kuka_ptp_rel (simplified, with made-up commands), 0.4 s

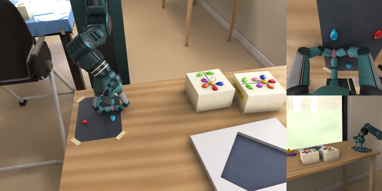R joints 18 4 101 37 -90 116, 429 -46 758, -1 0 -100, -62 -78 0, 14, tips 0 -15 136, 13 7 136, -13 8 136. Torso joints 655. Base. Camera 1019 -75 1299, -74 18 -64, 28 96 -5

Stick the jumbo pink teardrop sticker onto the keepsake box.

PTP_REL {A1 0.04, A2 0.10, A3 1.19, A4 0.03, A5 -1.03, A6 0.73}
GRIP(0.0)
